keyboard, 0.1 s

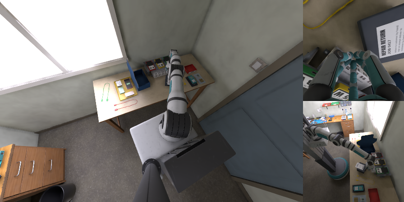R 209 900 850, 0 100 0, -98 0 -20, 12, tips 0 -14 146, 13 -4 147, 8 12 147, -8 11 147, -13 -5 147. Base. Camera 1824, 0 89 46, 100 0 0

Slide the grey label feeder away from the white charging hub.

> f1
